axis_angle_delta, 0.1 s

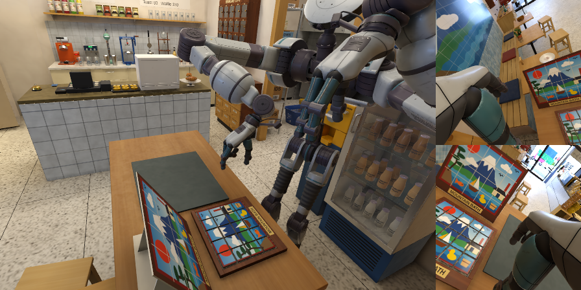R 509 -42 178, 1 0 -100, 96 -30 1, 58, tips 21 4 153, 22 111 154, 9 54 92. L 647 303 505, 0 0 -100, -100 0 0, 119, tips 22 14 152, 30 -130 154, 6 -130 154. Base. Camera 1091 474 666, -60 -65 -47, -75 66 5

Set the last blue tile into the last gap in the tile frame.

right position: -1.4 -2.5 0.5; rotation: -0.68 0.72 -0.13 0.8; gripper: 5.8; thumb: 0.0 0.0 0.0; index: 0.0 0.0 0.0
left position: 0.1 0.1 0.0; rotation: 0.89 0.42 0.17 0.1
base: 0.0 0.0 0.0
